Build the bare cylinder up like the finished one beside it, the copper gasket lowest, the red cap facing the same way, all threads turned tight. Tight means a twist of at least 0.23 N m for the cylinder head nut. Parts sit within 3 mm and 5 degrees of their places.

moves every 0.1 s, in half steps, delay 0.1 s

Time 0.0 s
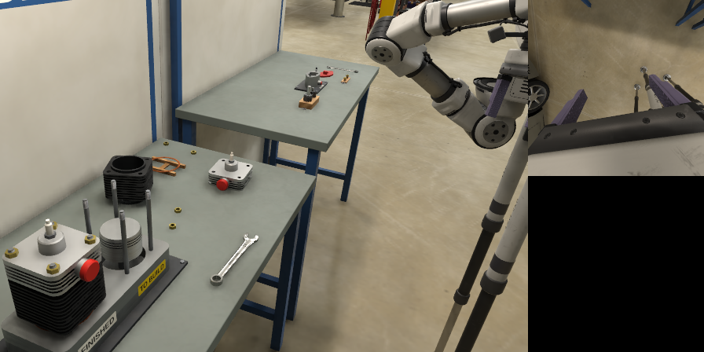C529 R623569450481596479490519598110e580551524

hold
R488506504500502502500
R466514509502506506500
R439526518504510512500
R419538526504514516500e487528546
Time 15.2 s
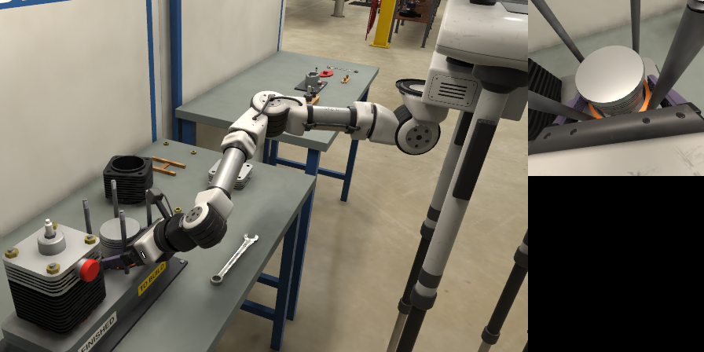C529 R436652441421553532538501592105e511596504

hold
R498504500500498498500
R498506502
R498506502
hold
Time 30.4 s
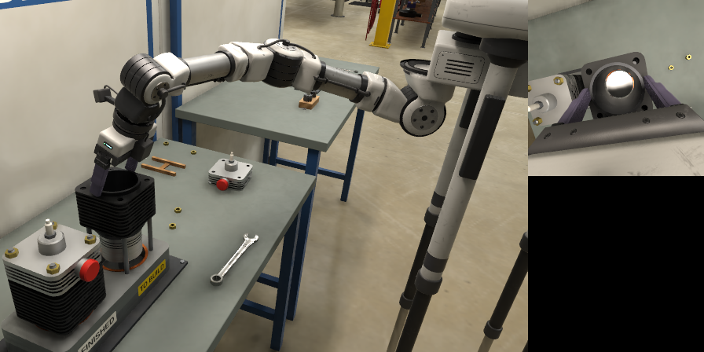C529 R436614441466593515537499593094e514565501

R502546500
R502546500
R502542502
R502532500
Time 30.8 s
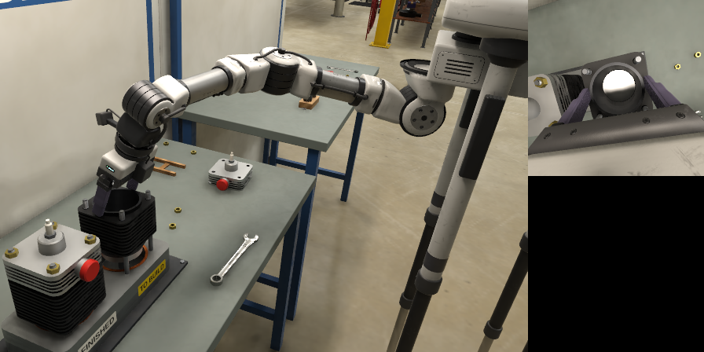C529 R436623441466593515537499593094e513569502

R502518500
R502504500
hold
R502494500
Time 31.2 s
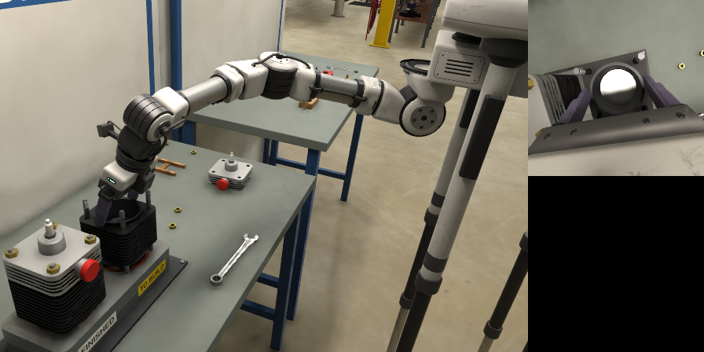C529 R436628441466593515537499593094e513572503

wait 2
R502496498502500502500
R502498498
R502502498
R502504500
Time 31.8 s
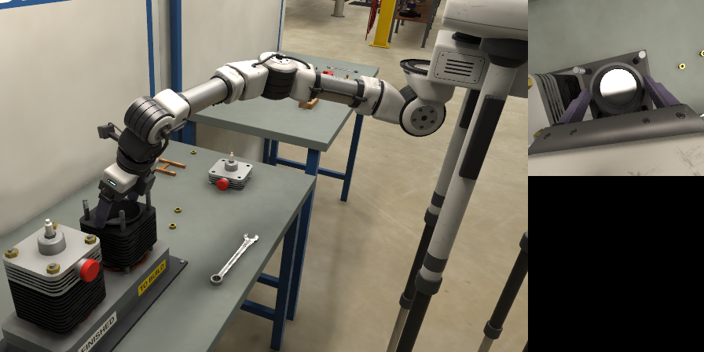C529 R436629441465593515537498593094e512572503

R502506500
R502506500
R502506500
R502504500
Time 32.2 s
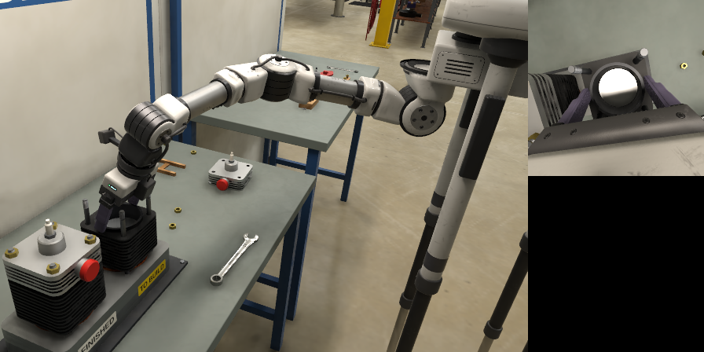C529 R436631441465593515537498593094e512573503

R502504500
R502506500
R502510500
hold
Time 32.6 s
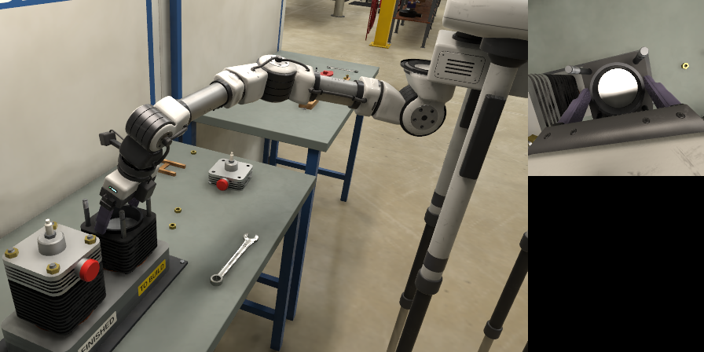C529 R436632441465592515537499593094e512574503

R502496500
hold
hold
hold
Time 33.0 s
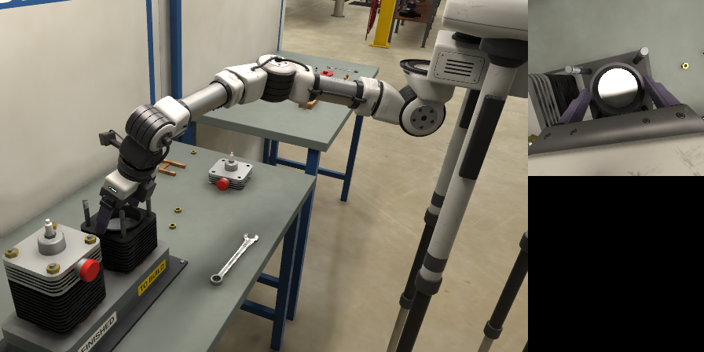C529 R436632441465592515537499593094e512574503

hold
hold
R502494500500500500500
hold
hold
hold
R500500500500500500512
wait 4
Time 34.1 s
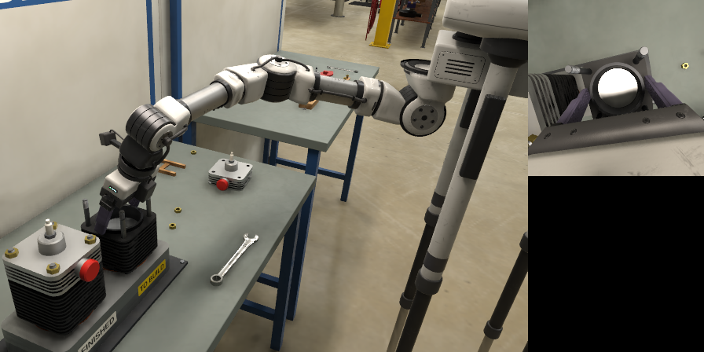C529 R436632441465592515537499593106e512574503

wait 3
R500500500
hold
R498500500
hold
hold
R504480498500500500460
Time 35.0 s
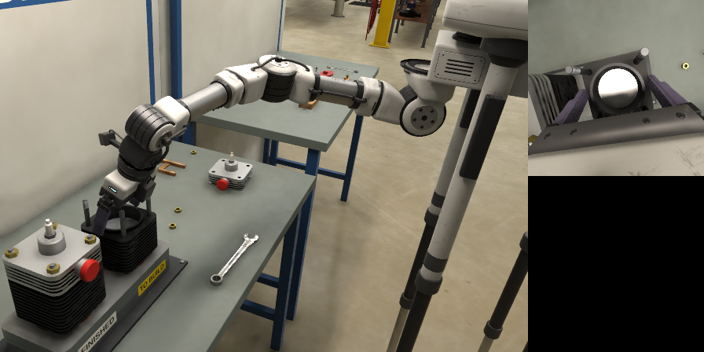C529 R436632441465592515537499593106e512574503

R510456495
R519426493
R526412498
R536424531502498502500
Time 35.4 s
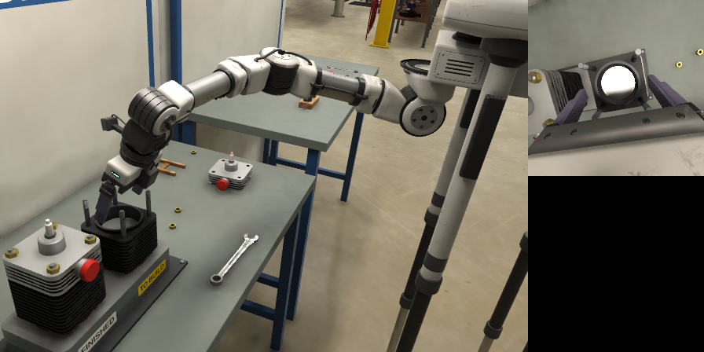C529 R440619440465592515537499593106e513567504

R545452569502496502500
R547476596502492504500
R547488604502492504500
R546496606502492504500
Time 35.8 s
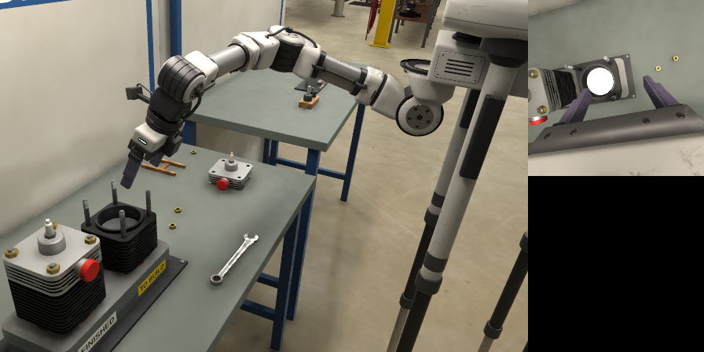C529 R449611457460591514533499594077e518559526

R546504608502492502500
R546510606502492502500
R546518606502492504500
R547524604502492504500
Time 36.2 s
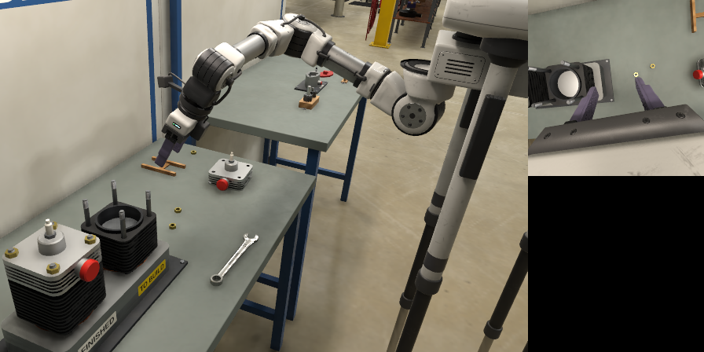C529 R457612476457589514528499596066e525556544

R545530602502492504500
R545534600502492504500
R545538600502492504500
R545540600500492504500
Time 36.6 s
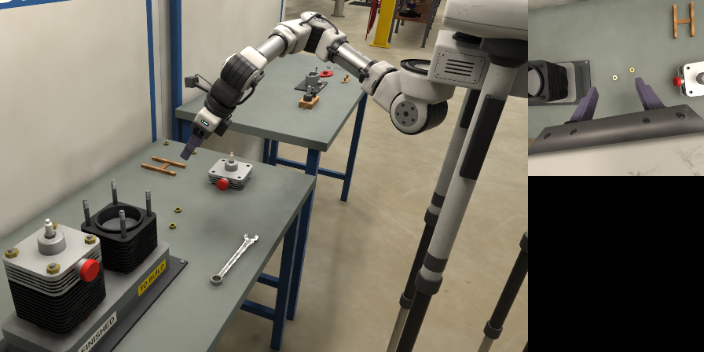C529 R468620499452587512521499598066e543558569

R543540597500492504500
R543540597502492504500
R543540597502492504500
R543542597500492504500
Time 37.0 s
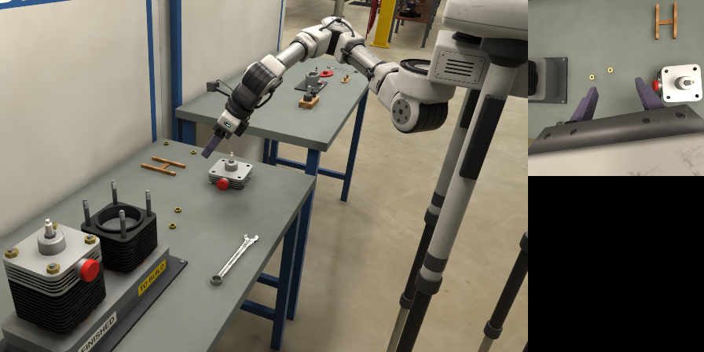C529 R477628520449585509516498599066e562563584

R543542597500492504500
R543540597502492504500
R543540595502494504500
R543538593500494504500
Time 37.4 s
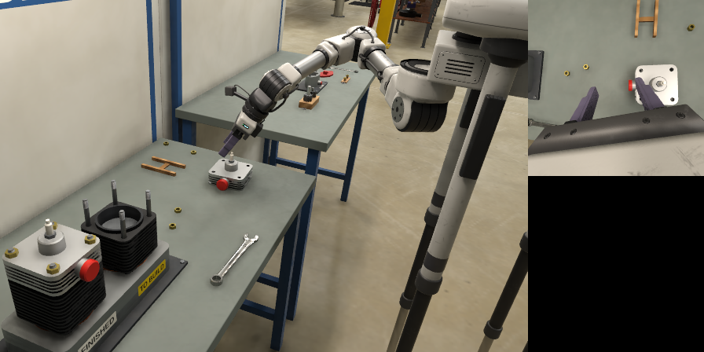C529 R486637540446584507510498599066e585570593

R541538591500492504500
R534532579500494504500
R527526564502496504500
R519518543502496502500
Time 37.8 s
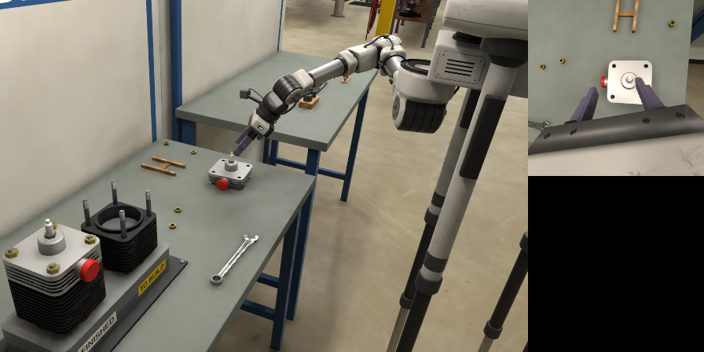C529 R493644557443582505506498600066e604574596

R512512527
R505506512
R502502504
hold
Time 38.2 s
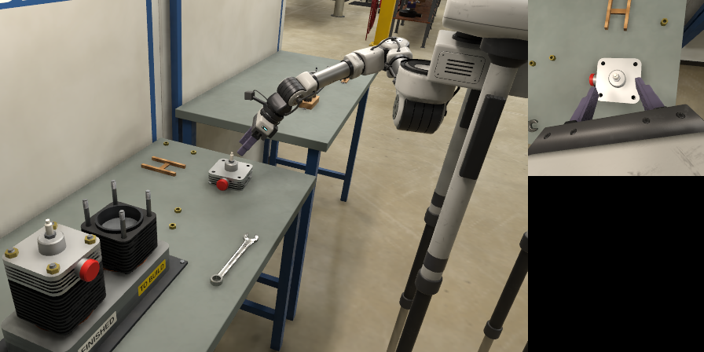C529 R495645561443582504505498600066e607575596

hold
R482514501e482506503
R466532502498500502500e464520503
R460548501e460534505
R466554502e462540503
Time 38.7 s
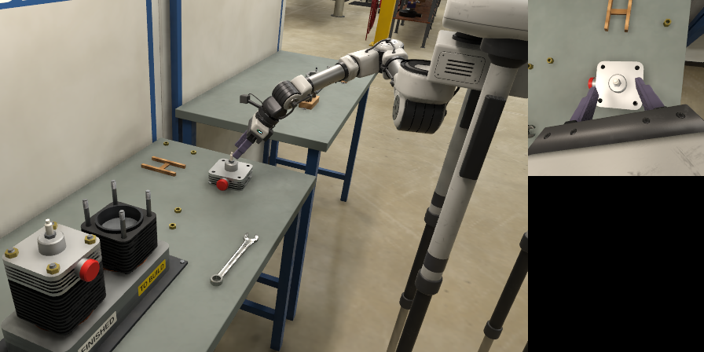C529 R489651561443582504505499600066e602578596

R480550501e476540502
R492540501e490532501
R498528502e500524502
R500520500
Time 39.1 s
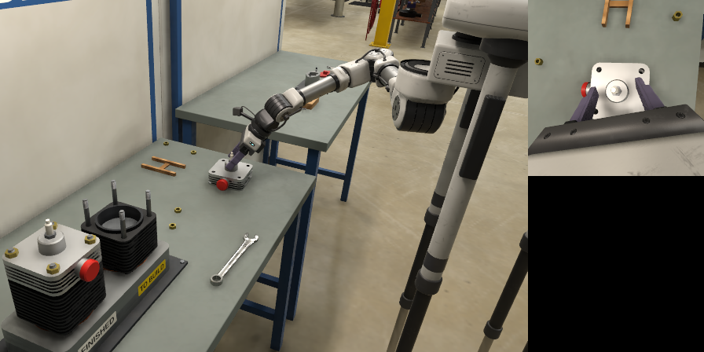C529 R487660561442582503505499600066e598585597

hold
hold
hold
R500500500
hold
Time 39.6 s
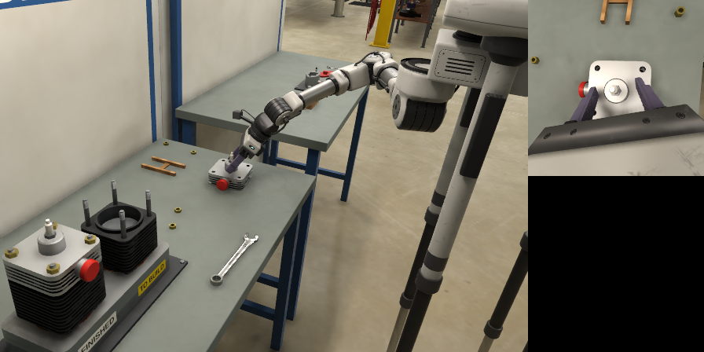C529 R487661561442582504505499600066e598587597

R500500500500498500460
R500500500500498500460
R500500500500500500460
R500500500
R500500500500500500460
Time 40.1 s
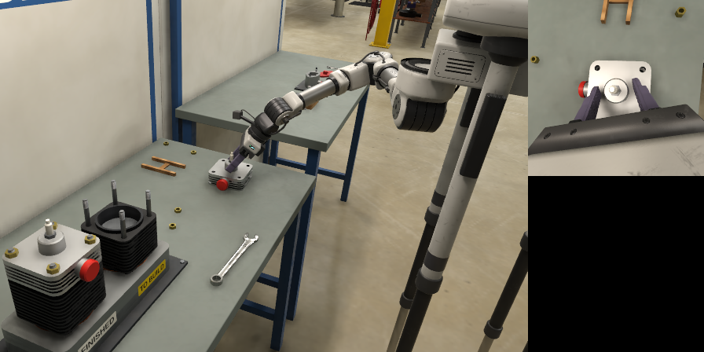C529 R487661561442582503504499600049e598586597

R500500500500500500460
R500500500500500500490
R500500500500500500490
R500500500500500500490
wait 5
R497478492500498500500
R493456479500492500500
R482434449500480502500
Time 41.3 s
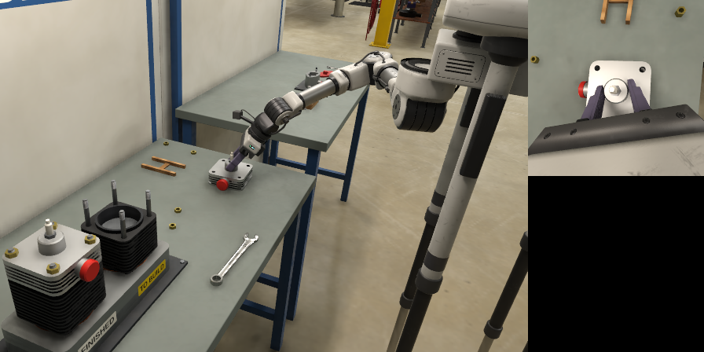C529 R486660560443582503503499600040e597584597

R478424422500470502500
R471426404500464502500
R469432401500462502500e443456486
R469436399500462504500e443462484
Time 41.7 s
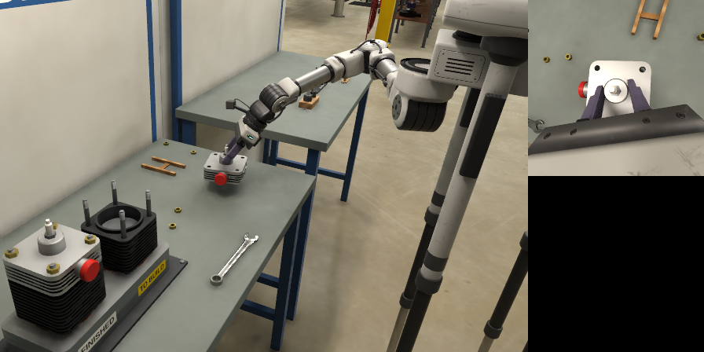C529 R482648547444583492485499599040e590576595

R471436402500464504500e439468480
R471436404500464502500e439472480
R471436404500462502500e437480477
R471436404500462502500e436488475
